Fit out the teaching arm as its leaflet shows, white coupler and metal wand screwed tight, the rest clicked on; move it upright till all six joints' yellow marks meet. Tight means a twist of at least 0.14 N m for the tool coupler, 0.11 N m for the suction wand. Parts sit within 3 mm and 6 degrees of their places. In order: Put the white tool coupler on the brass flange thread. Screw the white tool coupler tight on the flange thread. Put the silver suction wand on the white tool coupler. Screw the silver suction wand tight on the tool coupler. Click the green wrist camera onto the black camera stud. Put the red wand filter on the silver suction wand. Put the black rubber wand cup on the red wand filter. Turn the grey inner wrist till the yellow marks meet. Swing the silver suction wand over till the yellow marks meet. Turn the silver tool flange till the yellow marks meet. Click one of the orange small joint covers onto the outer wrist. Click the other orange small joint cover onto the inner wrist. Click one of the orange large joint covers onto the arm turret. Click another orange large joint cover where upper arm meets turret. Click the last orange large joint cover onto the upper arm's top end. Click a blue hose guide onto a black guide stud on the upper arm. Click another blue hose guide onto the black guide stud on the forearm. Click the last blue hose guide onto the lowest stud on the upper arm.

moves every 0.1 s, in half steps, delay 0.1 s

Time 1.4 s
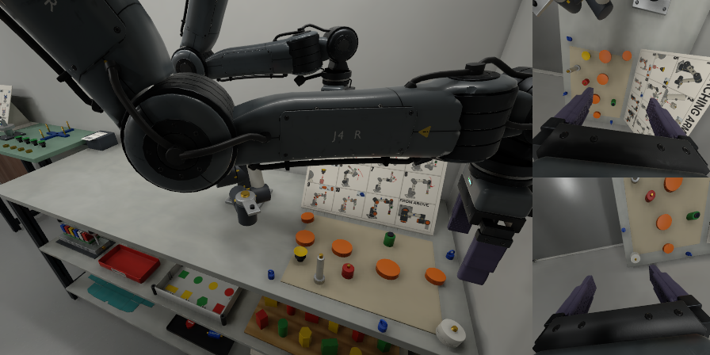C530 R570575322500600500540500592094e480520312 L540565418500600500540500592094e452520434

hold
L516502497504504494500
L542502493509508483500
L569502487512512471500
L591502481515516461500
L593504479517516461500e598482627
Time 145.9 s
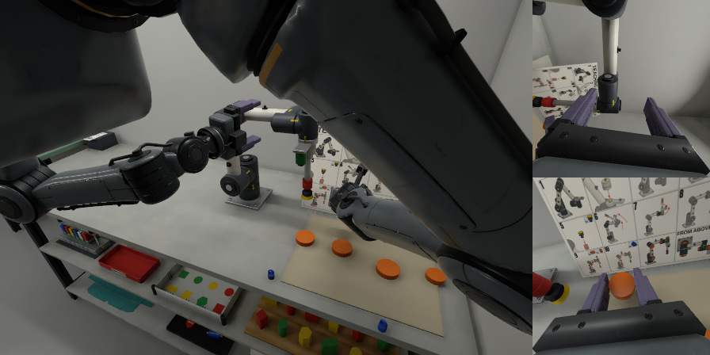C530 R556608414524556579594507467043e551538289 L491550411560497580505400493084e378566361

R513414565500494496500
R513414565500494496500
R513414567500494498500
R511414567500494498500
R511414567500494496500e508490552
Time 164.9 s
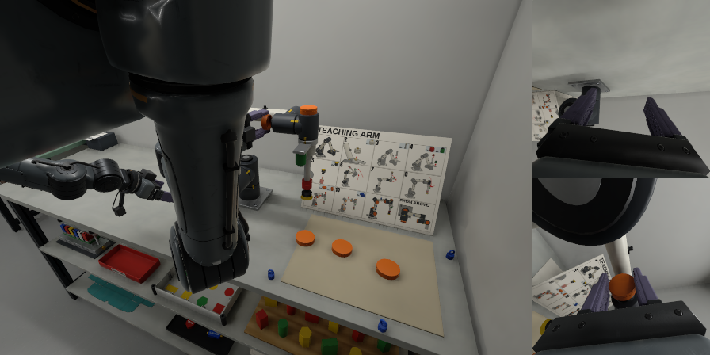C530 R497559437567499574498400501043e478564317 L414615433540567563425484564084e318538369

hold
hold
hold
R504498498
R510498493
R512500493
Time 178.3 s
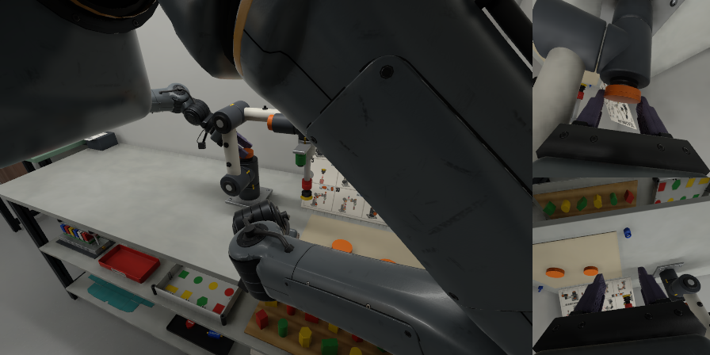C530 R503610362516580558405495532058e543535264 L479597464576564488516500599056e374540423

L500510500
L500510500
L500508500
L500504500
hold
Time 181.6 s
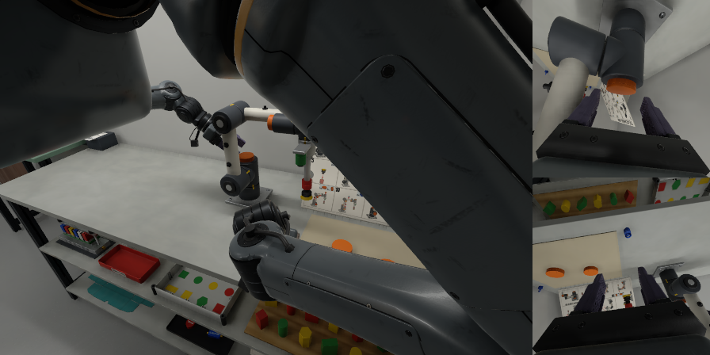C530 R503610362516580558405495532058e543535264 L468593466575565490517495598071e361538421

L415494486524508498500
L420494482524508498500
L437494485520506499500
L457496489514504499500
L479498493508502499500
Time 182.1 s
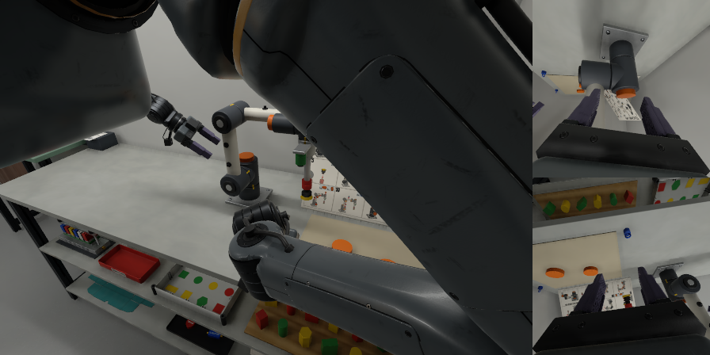C530 R503610362516580558405495532058e543535264 L448592463576565498523476594071e343536414

L494500498
L500500500
hold
B501501499
B508505495
B520512486
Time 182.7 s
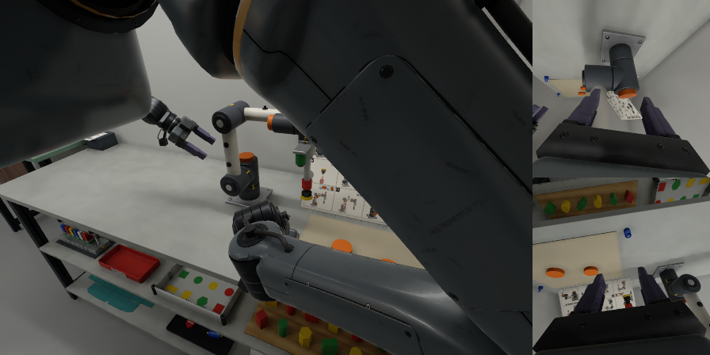C530 R503610362516580558406495532058e542535264 L446592463576565500524473593071e340535415

B532520477
B542525470
B547528467
B546527467
B541524471
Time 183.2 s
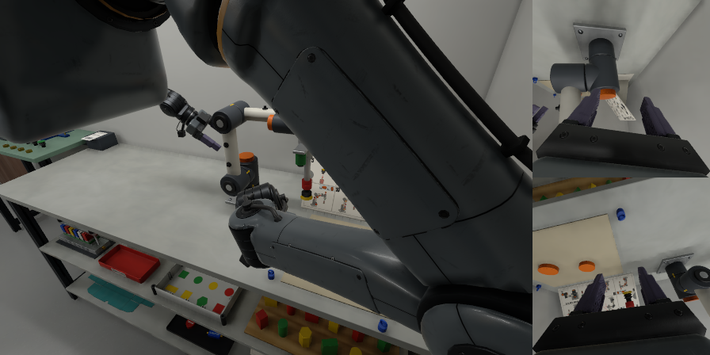C530 R507610379522580556409495542058e535535278 L460591485576565492533473590071e350535450

B531519478
B518511487
hold
hold
hold
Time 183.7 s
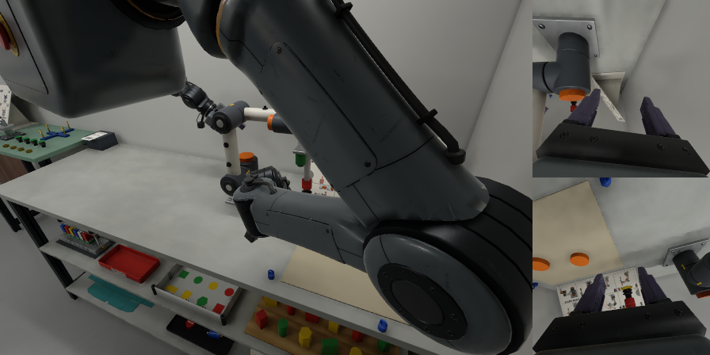C530 R510610388525580555412495547058e533535284 L469591496575565488538473588071e356535464

hold
hold
hold
R520508497492488499520
R542516495482474495500
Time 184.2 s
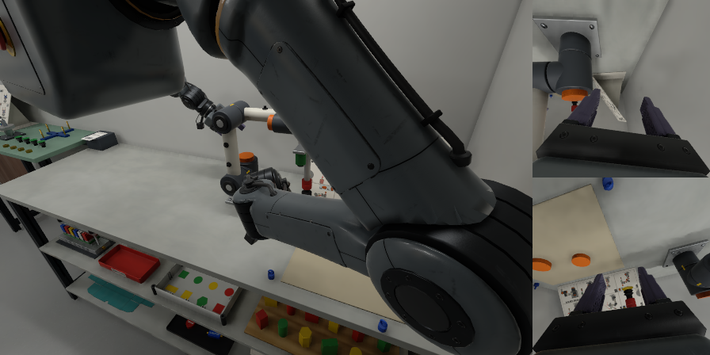C530 R509610387524580555411495546058e535533284 L468591495575565488538473588071e355535463

R561520489475466492500e570438519
R565522485471462492500
R571526483467458492500
R585530480463450491500e543470539
R599532477459446491500
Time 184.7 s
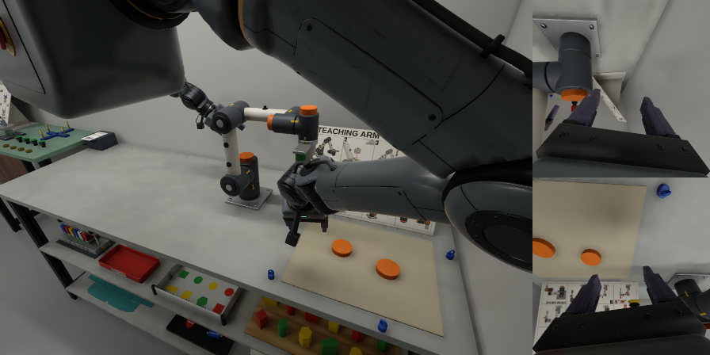C530 R524616384515590542402509516078e547523289 L469591496575565488538473588071e356535463

R605532476455444489500
R603532476455444489500
R601530477457444489500
R603530476457444489500
R601528479457444489500
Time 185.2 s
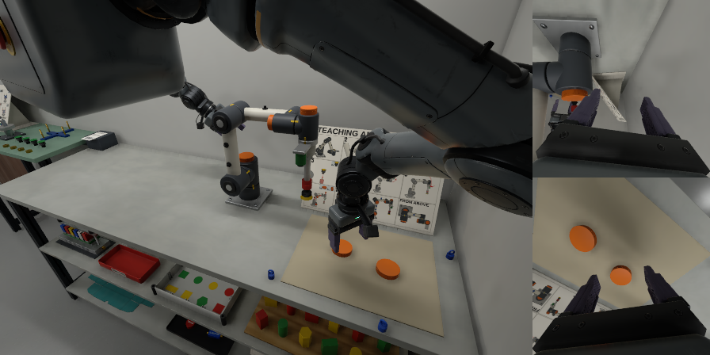C530 R554625377511599507412513455078e555524306 L469591496575565488538473588071e356535463

R593524481461448489500
R573518485469460492500
R551514488477472494500
R532508494488484495500
R516504499494492496500
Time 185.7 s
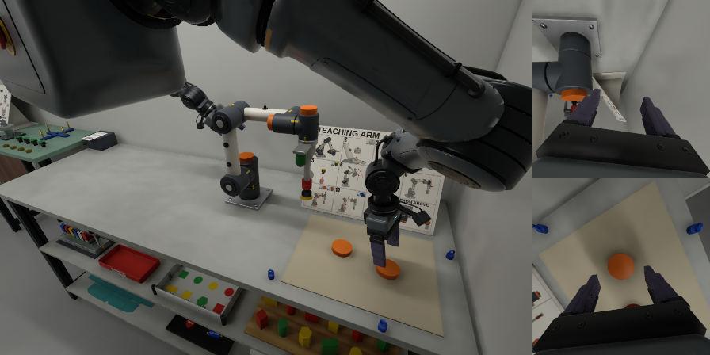C530 R574631373519597485436501423078e556527319 L469591496575565488538473588071e356535463

hold
R502500500
hold
hold
hold
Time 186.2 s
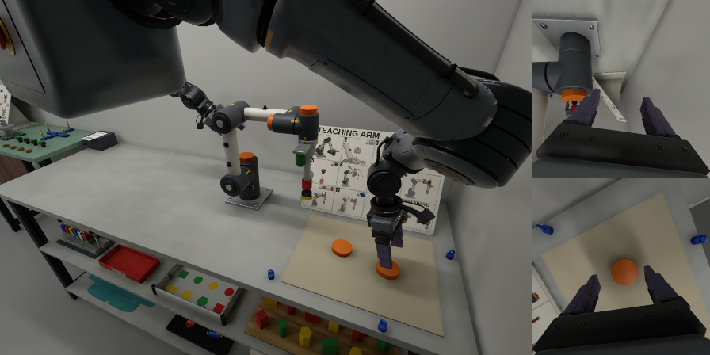C530 R575631373521596484438500422078e556527319 L469591496575565488538473588071e356535463

hold
hold
R500500498
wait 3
R500522494
R497544490
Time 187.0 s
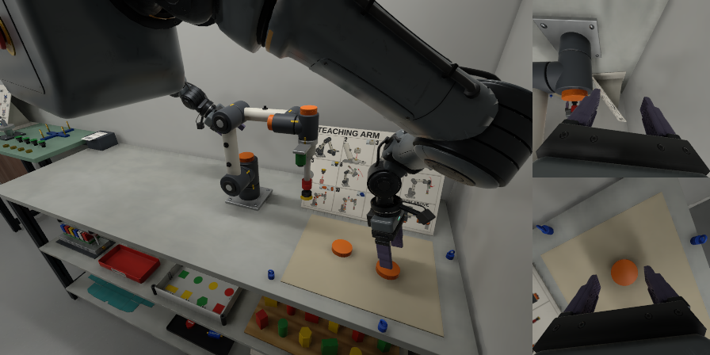C530 R575631372521596484438500422078e556527319 L469591496575565488538473588071e356535463

R497550490500500502500
R502544494
R504530498
R502516500
R502506500
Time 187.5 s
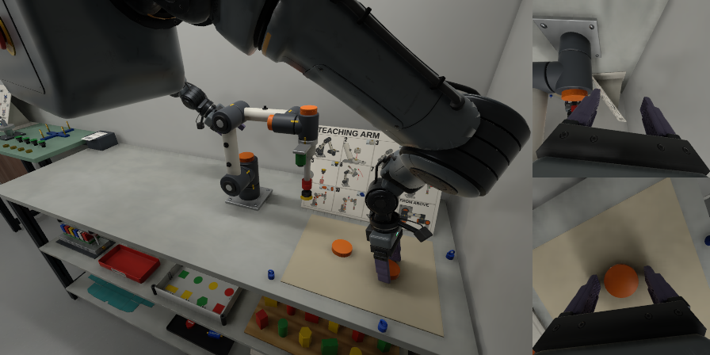C530 R575642370520597483438500422078e554531321 L469591496575565488538473588071e356535463

R500502500
hold
R500500500500500500460
R500500500500500500460
R500500500500500500460
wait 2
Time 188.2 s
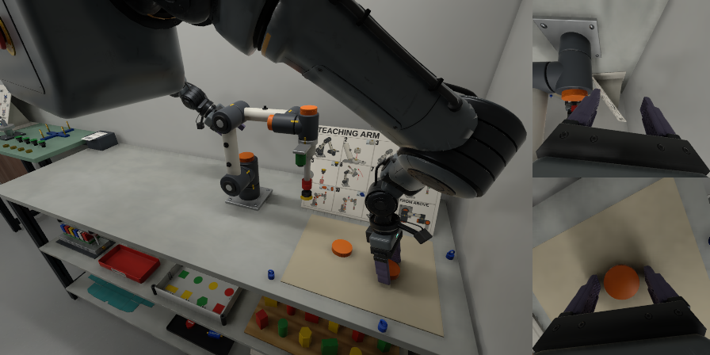C530 R575643370520597484438500422072e554531321 L469591496575565488538473588071e356535463

R500500500500500500460
R500500500500500500490
R500500500500500500490
R500500500500500500490
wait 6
R500474500
R496448504
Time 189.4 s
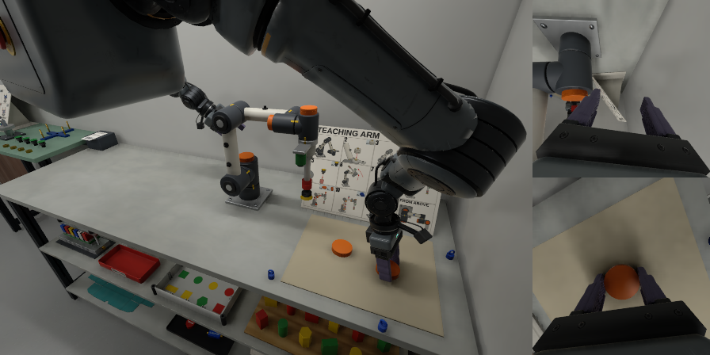C530 R575641371520597484438500422057e554530321 L468591496575565488538473588071e356535463

R475438516508506501500
R446442528519514507500
R419464538527520512500e503484464
R405484545535526515500
R399492548537530515500
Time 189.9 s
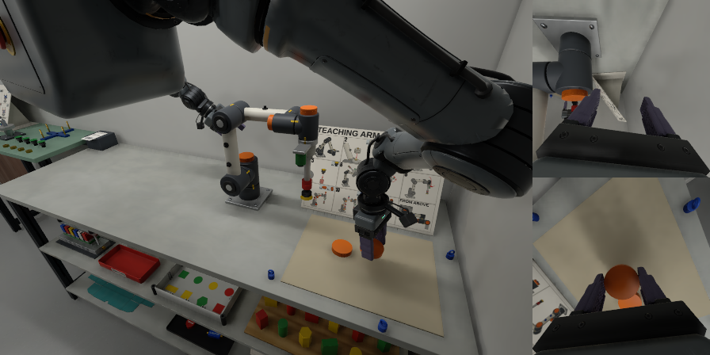C530 R559629379512599501427510433057e555526311 L469591496575565488538473588071e356535463

R397494550539530517500
R399492550541528517500
R399490550541528515500
R399492550539530515500
R400492552539530515500
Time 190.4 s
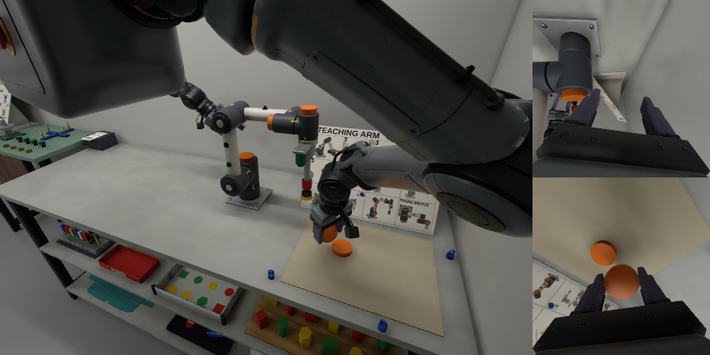C530 R532626393503594535409517461057e549529301 L469591496575565488538473588071e356535463

R402488551541530515500e464530475
R401488549541530515500e456540481
R403488547541530515500
R403488547541530515500
R405486547539530513500
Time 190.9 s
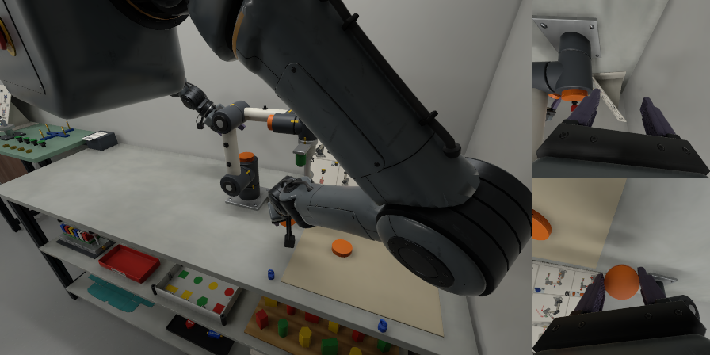C530 R505623407505575566401511494057e535542296 L469591496575565488538473588071e356535463

R405488545539530513500
R407488545539530513500
R407486543539530513500
R407486543539530513500
R405486543539530515500e373546539
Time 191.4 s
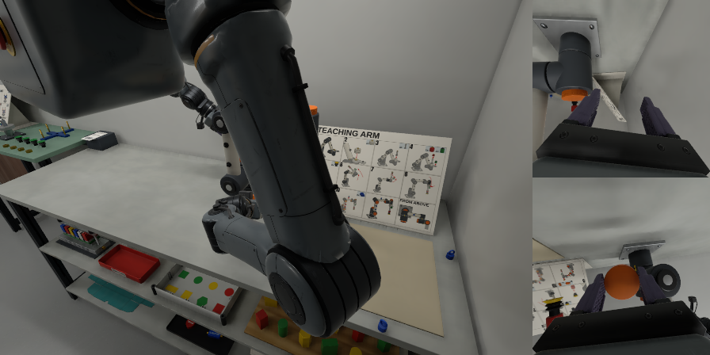C530 R480619419518548586403494523057e505559301 L469591496575565488538473588071e356535463

R407486541539530515500e371536548
R415486538535528513500e373524551
R443490538525520508500
R473494536514510505500
R498498526
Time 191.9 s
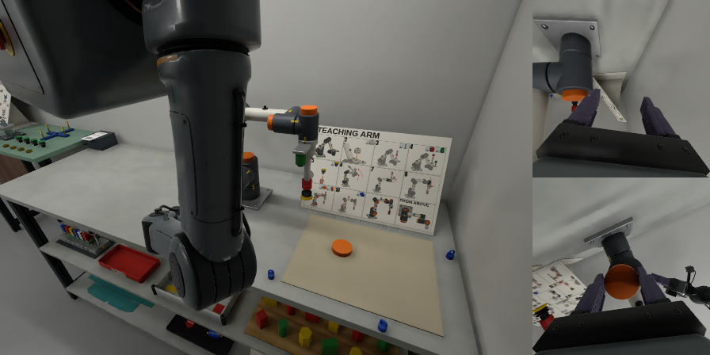C530 R461616430533526591411476539057e478565314 L468591496575565488538473588071e355535463

R505500514
R502500504500500500500
R500500502
hold
hold
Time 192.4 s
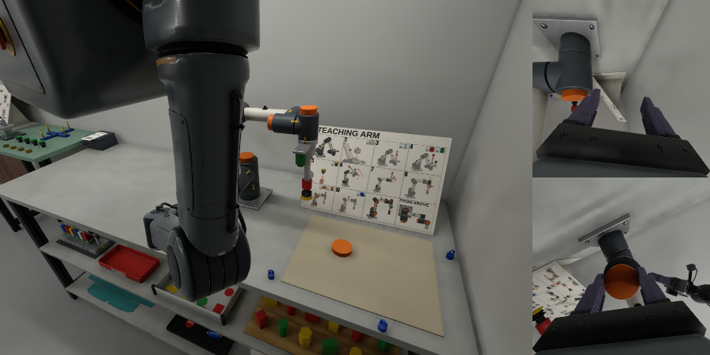C530 R462616432533525591411475539057e478565315 L469591496575565488538473588071e355535463

hold
R498500506
R501500510
R503500512
R503502512
R503502510
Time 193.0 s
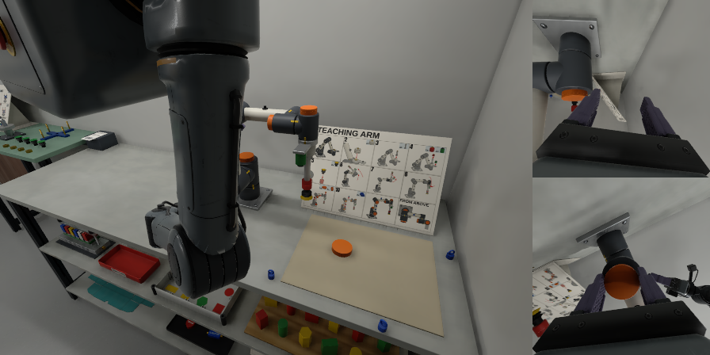C530 R462616434533525591411475539057e478565317 L469591496575565488538473588071e356535463

R503500508
hold
R502500502
hold
hold
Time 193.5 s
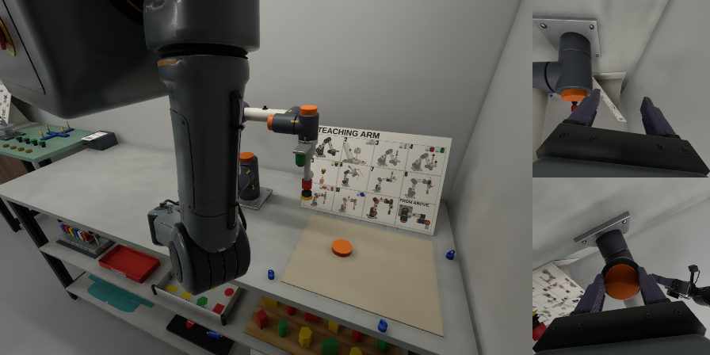C530 R463616436533525591411475539057e478565317 L469591496575565488538473588071e355535463

R502500506
R503500510
R503500512
R505502514
hold
hold
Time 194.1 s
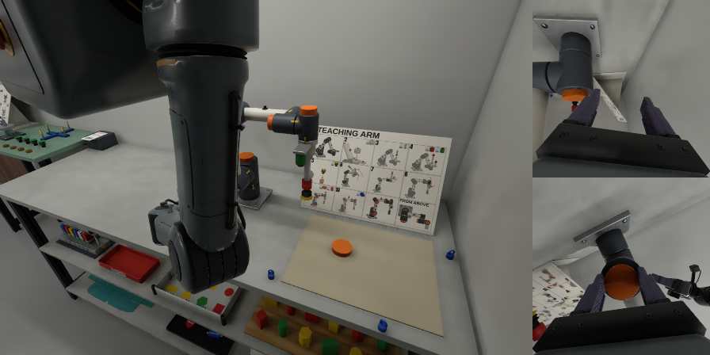C530 R463616436533525591411475539057e477565318 L468592495575565488538473588071e356535463

R503502508
R500500504
R498500500
R498500498
hold
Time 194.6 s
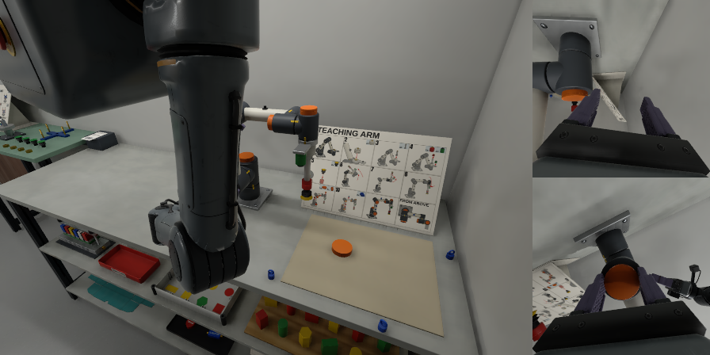C530 R463616436533525591411475539057e477565318 L469591496575565488538473588071e356535463

hold
hold
R498500500500500500515
hold
hold
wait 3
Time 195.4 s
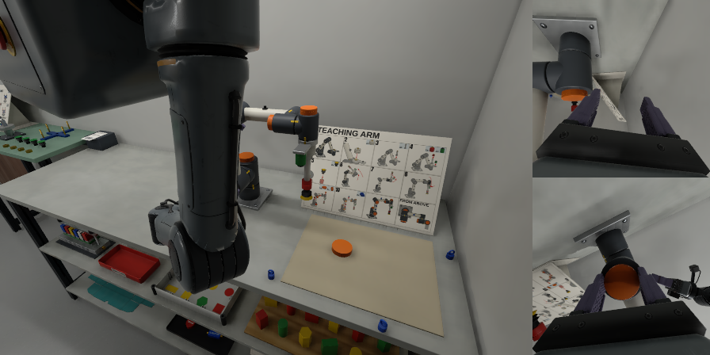C530 R463616436533525591411475539063e477565318 L469591496575565488538473588071e355535463

hold
hold
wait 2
R496498476498498500500
R496496452496496500506
R528504440488494499500
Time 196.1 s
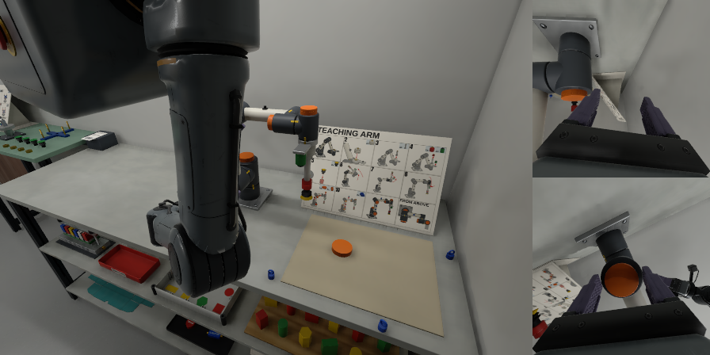C530 R462616431532527591411476539072e479565313 L468591496575565488538473588071e356535463

R564508445482492499500e582488444
R587510451478490500500e602482448
R591512455474488498500
R591516457470486498500
R591518459468484500500
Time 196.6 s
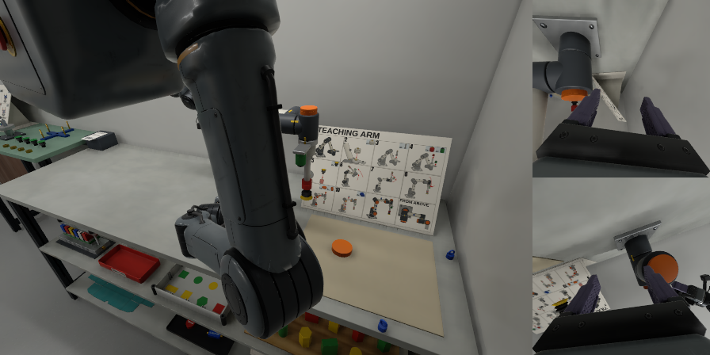C530 R484619417523547585407485534078e504559299 L468591496575565488538473588071e355535463

R594518463464482501500
R596520465458482499500
R596522467454480499500
R596524467452478500500e601438513
R598524467452476500500e599438531
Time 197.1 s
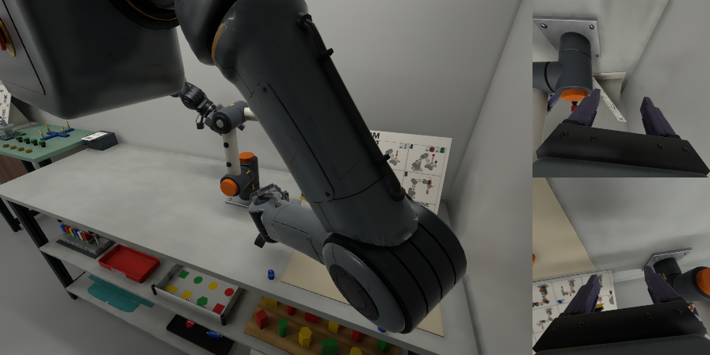C530 R507624408511574566402495522078e527547295 L469591496575565488538473588071e355535463

R598522467450478500500e590444550
R600522463448478498500e569460561
R600522463448478500500e545480567
R596520463450478502500
R590516465452480502500
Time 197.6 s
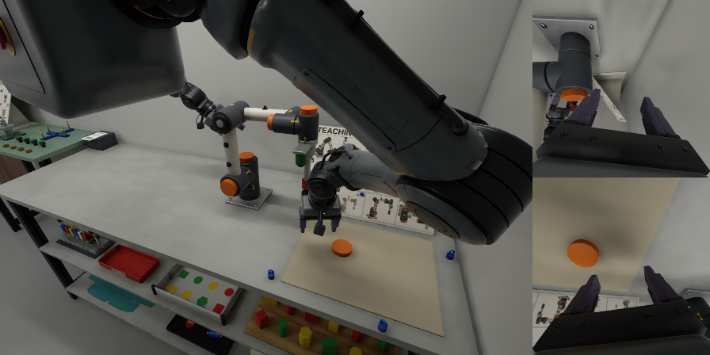C530 R537630396502597523400502499078e549534311 L469591496575565488538473588071e356535463

R570512473460484501500
R547510483472488500500e513496561
R525508490482492501500e511494541
R514504495490496501500
hold
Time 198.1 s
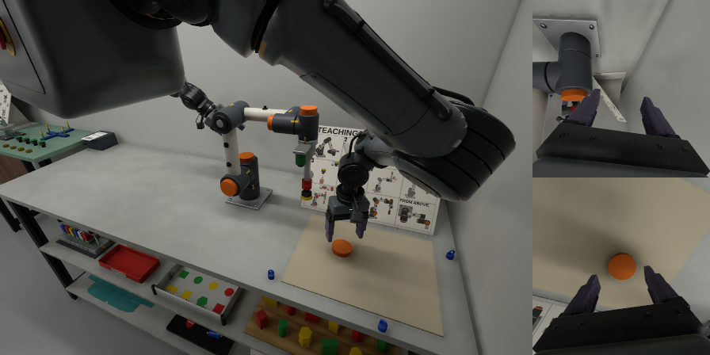C530 R550632391501600500401501488078e553533323 L469591496575565488538473588071e355535463

hold
hold
hold
hold
R496522500500502500500
R494544498
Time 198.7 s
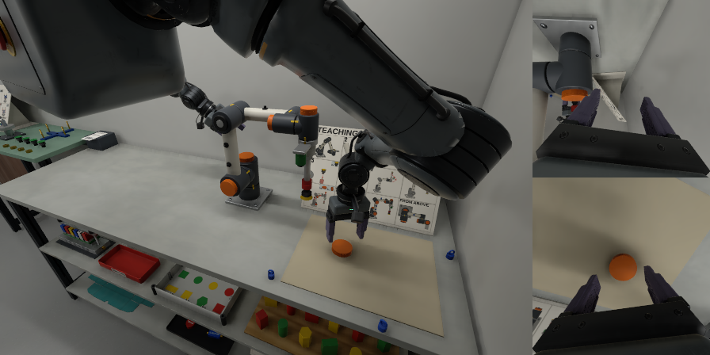C530 R550632392501600500401501488078e552534324 L469591496575565488538473588071e355535463

R494550498
R498544498
R500530498
R500518500
hold
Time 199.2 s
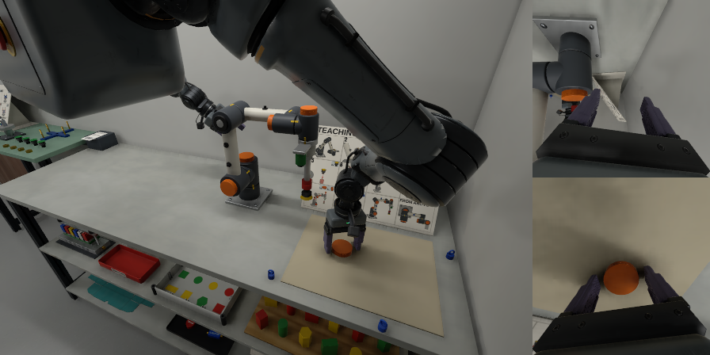C530 R549644391500600499401500489078e549538326 L469591496575565488538473588071e356535463

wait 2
R500502500500500500460
R500502500500500500460
R500502500500500500460
hold
R498502498500500500460
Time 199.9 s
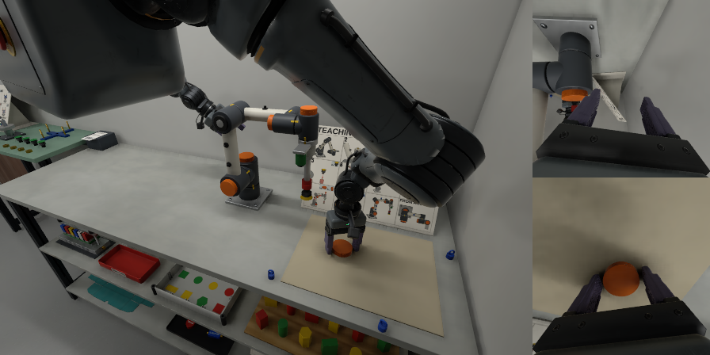C530 R549644391500600500401500489058e549538326 L469591496575565488538473588071e355535463

R500502500500502498490
R500502500500500500490
R500502500500500500490
hold
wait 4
R500476498
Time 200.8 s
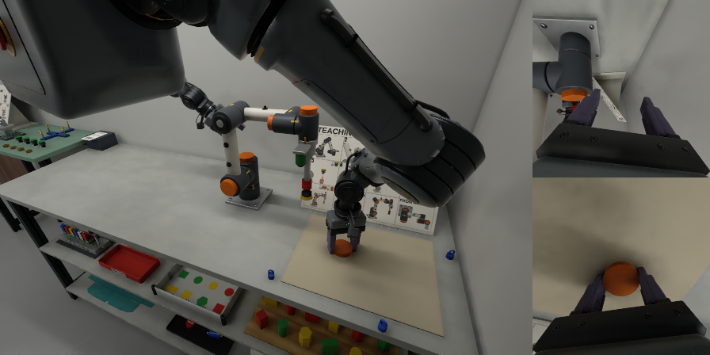C530 R549644391500600500401500489057e549538326 L469591496575565488538473588071e355535463

R498446498
R484424501510502499500
R462418505520506499500
R436424507532512500500
R419432516542516501500
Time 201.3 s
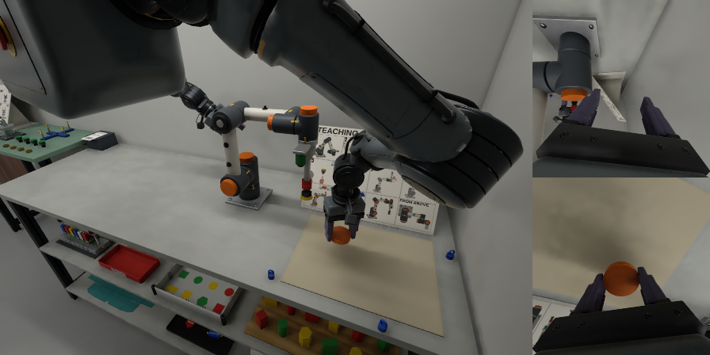C530 R543627392502599510400503493057e552531313 L469591496575565488538473588071e356535463

R413434522546516501500
R412434531546516501500
R413434539546516501500e484490449
R415436544544516501500e475506460
R417436546544516501500e449536460
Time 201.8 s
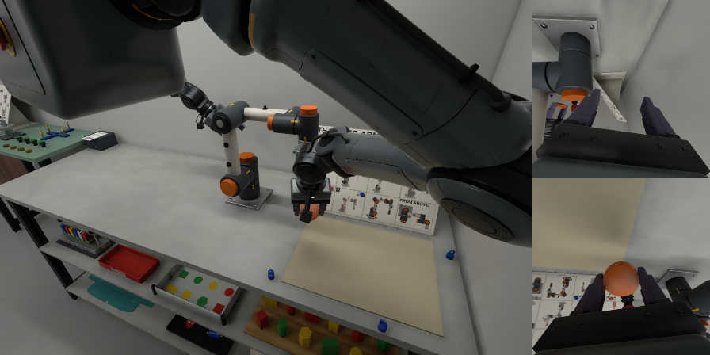C530 R520609400506587549400502509057e548528296 L469591496575565488538473588071e355535463

R419438544544516499500e419564458
R421438538542516499500e402578471
R425438538542518497500
R425436540542518497500
R423436538542518497500
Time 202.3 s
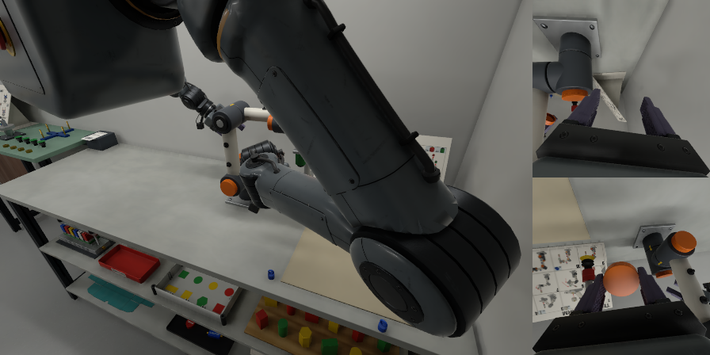C530 R498591412516562577403496523057e523547291 L469591496575565488538473588071e356535463

R421434538542518499500
R421434538542518499500
R419432538542518499500
R418432536542516499500
R420434534542516499500e409524543
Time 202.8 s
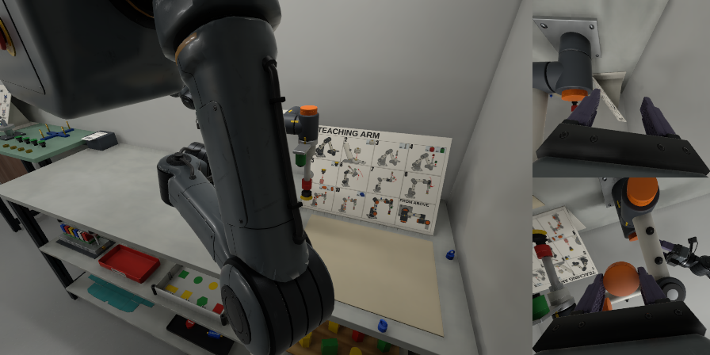C530 R476573423531528591408485535057e492560298 L469591496575565488538473588071e356535463

R424436534542514499500
R445448536532510500500
R470468534520508499500
R492486527510504499500
R501496516
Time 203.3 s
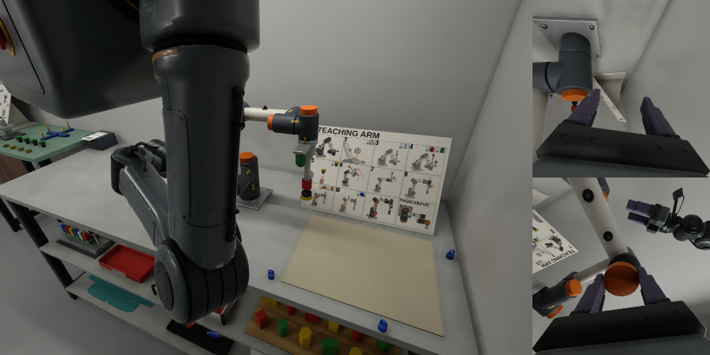C530 R462560432541501591412476540057e476563309 L468591496575565488538473588071e356535463

R505500508
hold
hold
hold
hold
R500498506
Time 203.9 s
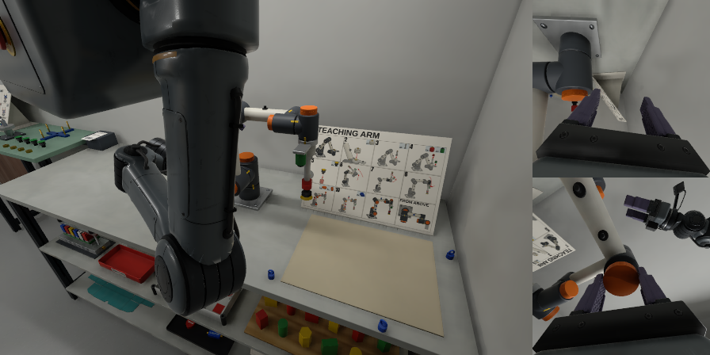C530 R462560433541500591412475539057e476564310 L469591496575565488538473588071e356535463

R503498512
R505498512
R505500510
R503500510
R503500508
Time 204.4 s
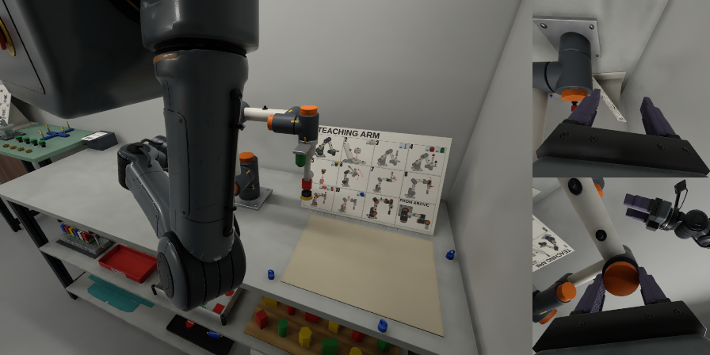C530 R463559436541501591412475539057e476564312 L469591496575565488538473588071e356535463

R502500504
hold
hold
R502500506
R505500510
R505500512
